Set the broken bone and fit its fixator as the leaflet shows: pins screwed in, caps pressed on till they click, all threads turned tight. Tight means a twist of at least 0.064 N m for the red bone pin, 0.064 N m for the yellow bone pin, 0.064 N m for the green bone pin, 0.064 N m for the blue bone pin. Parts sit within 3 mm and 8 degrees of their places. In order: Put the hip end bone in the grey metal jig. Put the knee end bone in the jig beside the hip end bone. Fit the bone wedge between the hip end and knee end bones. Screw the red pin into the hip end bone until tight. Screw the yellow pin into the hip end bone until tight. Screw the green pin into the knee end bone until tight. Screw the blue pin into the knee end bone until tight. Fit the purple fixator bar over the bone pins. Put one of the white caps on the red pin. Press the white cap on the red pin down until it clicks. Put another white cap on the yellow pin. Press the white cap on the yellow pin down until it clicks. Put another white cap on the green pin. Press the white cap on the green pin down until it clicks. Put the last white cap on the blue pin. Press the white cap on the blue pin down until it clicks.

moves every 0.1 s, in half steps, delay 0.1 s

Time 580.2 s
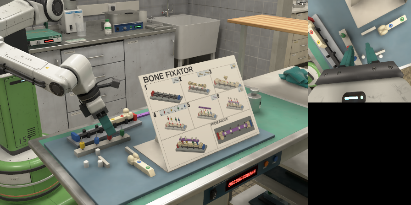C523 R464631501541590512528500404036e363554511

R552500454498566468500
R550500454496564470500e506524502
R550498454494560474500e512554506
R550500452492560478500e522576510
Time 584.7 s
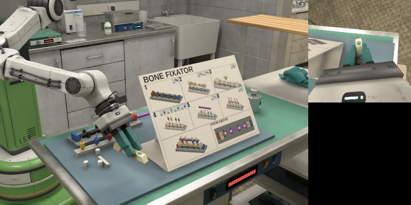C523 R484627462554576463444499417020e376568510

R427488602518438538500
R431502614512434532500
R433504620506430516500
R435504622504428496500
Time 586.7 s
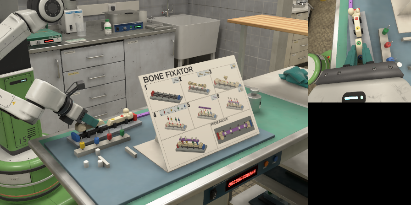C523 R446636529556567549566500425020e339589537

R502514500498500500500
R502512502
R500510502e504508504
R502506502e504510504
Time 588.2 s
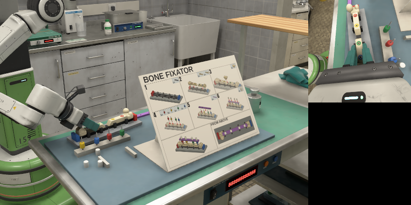C523 R446640529557566549566500424025e340592539

hold
hold
R500492502500500502505
R502476502498500502500
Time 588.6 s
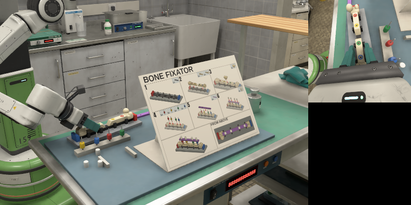C523 R446640529557566549565500424036e340592539

R510460508
R530446522500504500500
R558448542500510502500
R588464560498516502500
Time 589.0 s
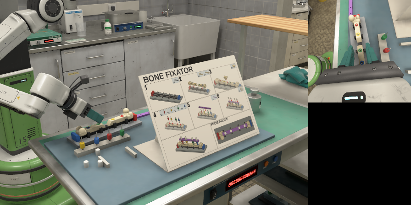C523 R450631532557567547564500423037e340588536

R608484571498520500500
R614494577498524500500e574512460
R614498577498526502500e590512456
R616500575498528502500e608516457
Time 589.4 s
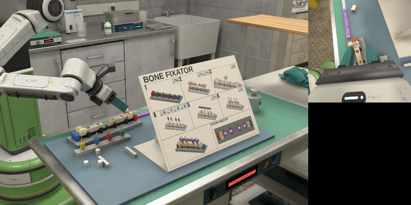C523 R470628545561569539554500416037e351588528

R616500577498530502500e624526467
R616500575498530502500e636542487
R616500575500530502500
R616500575500528502500
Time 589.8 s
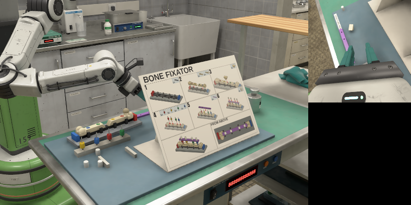C523 R498628563567571524533500406037e377593521

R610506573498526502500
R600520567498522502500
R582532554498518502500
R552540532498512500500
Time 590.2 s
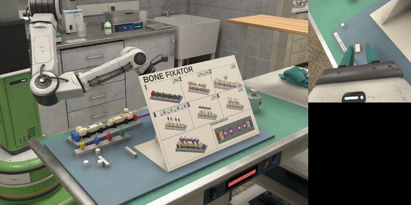C523 R518630577568572513519500402037e407603527

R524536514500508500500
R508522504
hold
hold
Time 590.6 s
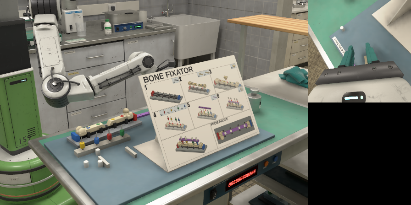C523 R525636582569572509512500401037e415607533

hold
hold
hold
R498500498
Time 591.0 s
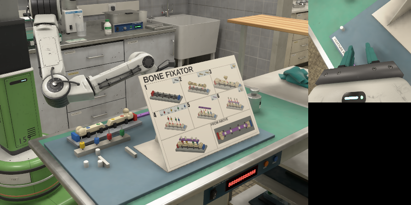C523 R525637582569572509512500401037e415608533

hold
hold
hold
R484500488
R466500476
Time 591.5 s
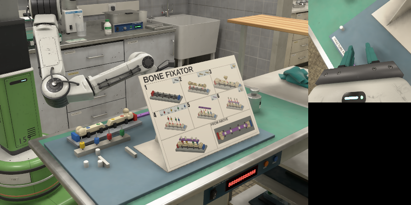C523 R525637582569572509512500401037e414608533

R450500464
R444500460
R452500466
R466500476
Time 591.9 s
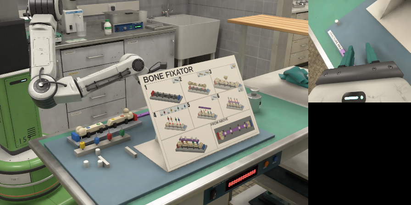C523 R515637575569572509512500401037e403607530

R484500488
hold
hold
hold
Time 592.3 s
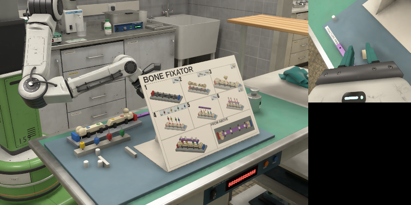C523 R511637572569572509512500401037e397606529

hold
R494498486498504500500
R490498474498508500500
R492498480500506500500
hold
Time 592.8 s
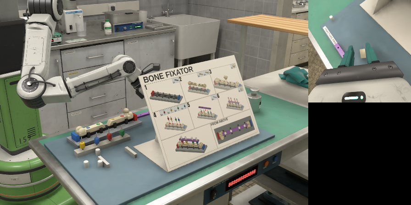C523 R510637569569572506510499400037e396606529

hold
R500500500
R500504500
R500522500
R500542500
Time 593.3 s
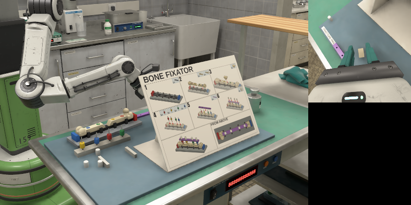C523 R510637568569572506509500400037e395606529

R500548500
R500542500
R500526500
hold
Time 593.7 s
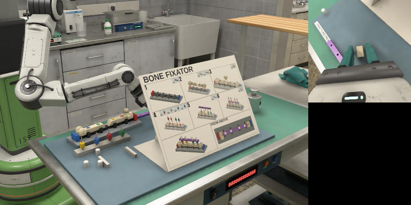C523 R510646568569572506509500400037e393609531

hold
R498498500500502500464
hold
R500498502500500500500
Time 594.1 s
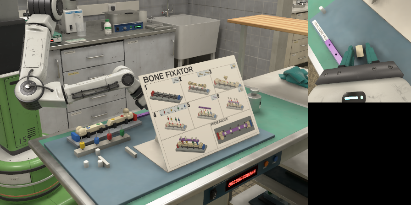C523 R510647568569572506508500400037e393609532

hold
R500500500
hold
hold
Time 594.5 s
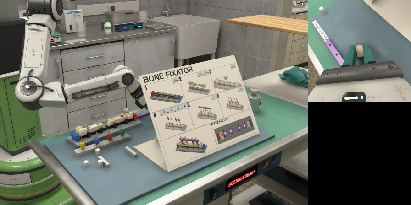C523 R510647568569572506508500400021e393609532

hold
hold
hold
R500484500
R498466500
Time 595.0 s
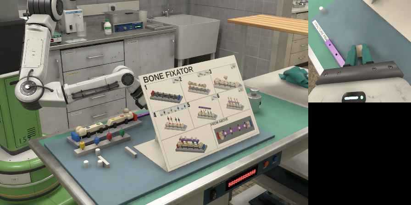C523 R510647568569572506508500400019e393609532

R490442494500494500500
R474426486500488500500
R440432466500478500500
R408450450500468500500
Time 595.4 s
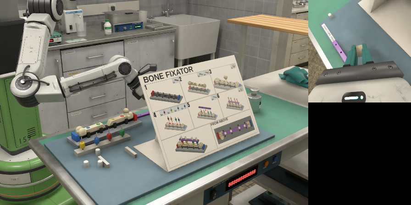C523 R506634566569572510514500401019e392604527

R390472441502462500500
R386490439502458502500e374414481
R386500437502458502500e382440507
R386502435502458500500e392466527
